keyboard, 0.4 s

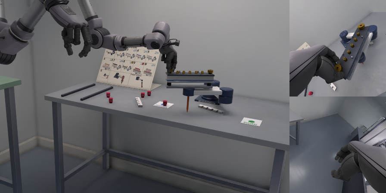R -198 156 985, 1 100 0, 89 -1 -46, 32, tips 15 23 124, 23 71 125, 5 71 125, -11 40 66, -27 37 59. L 140 330 1623, 0 100 0, -45 0 -89, 23, tips 15 -28 124, 22 -66 125, 5 -66 126, -11 -40 66, -27 -38 60. Base. Camera 564, 1 28 96, 100 -3 0

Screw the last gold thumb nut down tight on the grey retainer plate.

L> a1 f1 s1 e41 x19 thumb 2 -13 -5 index -1 7 -2 middle 0 6 -3 ring 0 0 -5 little 0 0 -3
